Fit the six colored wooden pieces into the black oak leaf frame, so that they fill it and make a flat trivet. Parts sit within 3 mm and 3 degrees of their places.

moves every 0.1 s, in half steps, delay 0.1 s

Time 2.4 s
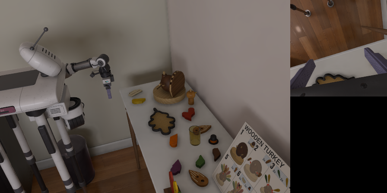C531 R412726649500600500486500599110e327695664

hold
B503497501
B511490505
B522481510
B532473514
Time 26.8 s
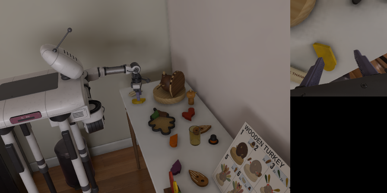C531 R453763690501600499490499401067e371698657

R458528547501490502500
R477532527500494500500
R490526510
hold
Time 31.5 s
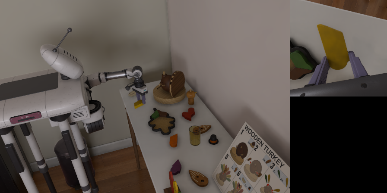C531 R459761668500600499443500582044e371710660

R517498465499576498500e515510505
R517498465499576498500e513514506
R517500465498576501500e518512508
R516500463498576501500e520510507
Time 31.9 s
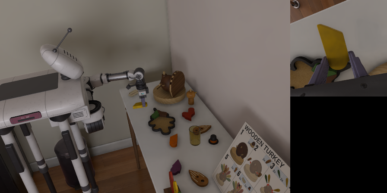C531 R463761661500600500494500600044e374713661

R516498463500576500500
R516498463499576498500
R517500465500576500500
R517500465500576500500e522508506
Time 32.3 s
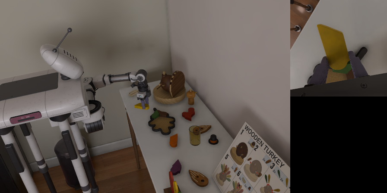C531 R466761653500600499548501588044e378715663

R517500465500576500500
R514498464499576498500
R514500464499574498500
R517500465500574500500e528510505
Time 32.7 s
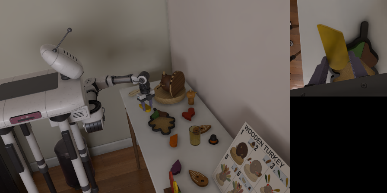C531 R470761645500600499590500544044e384719664

R517502465500576500500e526486501
R516502463500576500500e521474500
R514502464500576500500e523484500
R516506463500576500500e527504503
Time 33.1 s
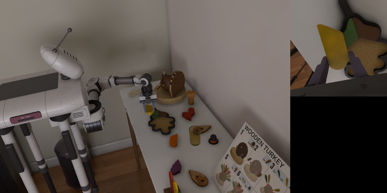C531 R473761638500600500600500498044e388717665

R515510466498576501500e530516504
R514512469497570499500
R513514474499562498500
R510518481502546499500
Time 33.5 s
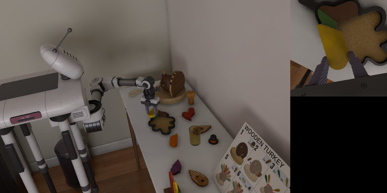C531 R476763631499600499585500447044e394719665

R504522486500530500500
R501516495500514500500
hold
hold
